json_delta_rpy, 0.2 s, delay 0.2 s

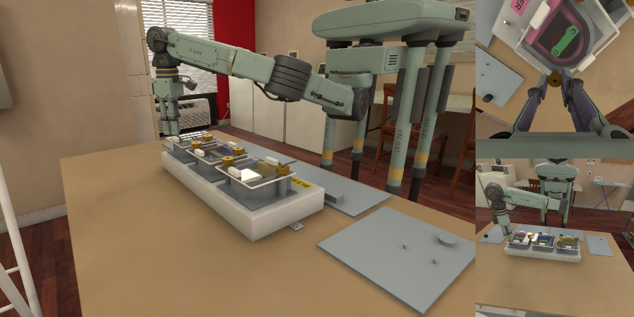R 741 -261 123, 0 0 -100, 80 60 0, 24. Base. Camera 1073 501 309, -56 -75 -34, -79 61 -3

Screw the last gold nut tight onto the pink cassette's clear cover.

{"arm": {"position": {"x": 0.6, "y": -0.5, "z": 0.0}, "rotation": {"roll": -0.1, "pitch": -0.3, "yaw": 17.3}, "grip": 0.33}}
